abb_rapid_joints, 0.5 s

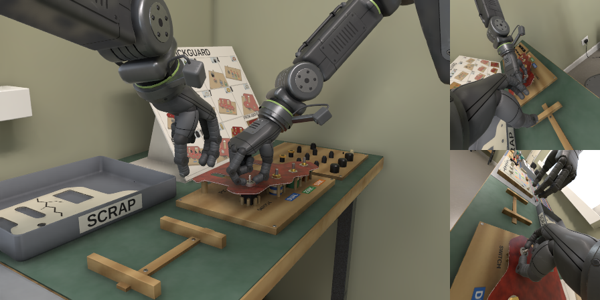R joints 94 17 -133 98 107 -7 -21, 435 40 30, 0 7 -100, 11 99 7, 6, tips 14 26 90, 15 53 90, 6 36 56, -8 33 51, -18 33 46. L joints 82 73 -104 129 83 -38 -14, 383 178 108, 0 0 -100, -38 92 0, 40, tips 13 -13 104, 20 -66 105, 6 -65 105, -8 -34 56, -18 -33 50. Torso joints 798. Base. Camera -68 461 273, 78 -57 -26, -59 -81 1
T_ROB_R: MoveAbsJ [94.1,16.5,-133.5,98.0,107.0,-6.9,-21.1], vmax, fine, tool0;
T_ROB_R: g_MoveTo 5.6;
T_ROB_R: Set_thumb [13.7,26.3,90.2];
T_ROB_R: Set_index [15.0,52.7,90.1];
T_ROB_R: Set_middle [5.6,36.2,55.9];
T_ROB_R: Set_ring [-7.8,33.2,50.7];
T_ROB_R: Set_little [-17.6,32.6,45.7];
T_ROB_L: MoveAbsJ [81.8,72.6,-104.4,128.5,82.7,-38.2,-14.2], vmax, fine, tool0;
T_ROB_L: g_MoveTo 39.8;
T_ROB_L: Set_thumb [12.8,-13.1,104.3];
T_ROB_L: Set_index [19.6,-65.7,105.2];
T_ROB_L: Set_middle [5.5,-65.3,104.9];
T_ROB_L: Set_ring [-7.9,-33.9,55.6];
T_ROB_L: Set_little [-17.7,-32.6,50.0];
Set_torso [797.6];
Set_base [0.0,0.0,0.0];

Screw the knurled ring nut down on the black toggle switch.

T_ROB_R: MoveAbsJ [94.9,15.9,-135.0,98.1,106.3,-5.2,-18.7], vmax, fine, tool0;
T_ROB_R: g_MoveTo 13.0;
T_ROB_R: Set_thumb [13.7,21.8,90.5];
T_ROB_R: Set_index [14.7,57.5,90.4];
T_ROB_R: Set_middle [5.6,36.3,58.2];
T_ROB_R: Set_ring [-7.8,33.3,51.8];
T_ROB_R: Set_little [-17.4,32.6,46.3];
T_ROB_L: MoveAbsJ [81.8,72.6,-104.4,128.6,82.7,-38.2,-14.3], vmax, fine, tool0;
T_ROB_L: g_MoveTo 39.4;
T_ROB_L: Set_thumb [13.0,-12.8,104.3];
T_ROB_L: Set_index [19.6,-65.1,105.2];
T_ROB_L: Set_middle [5.0,-66.1,104.9];
T_ROB_L: Set_ring [-8.7,-33.9,55.8];
T_ROB_L: Set_little [-17.5,-32.6,50.1];
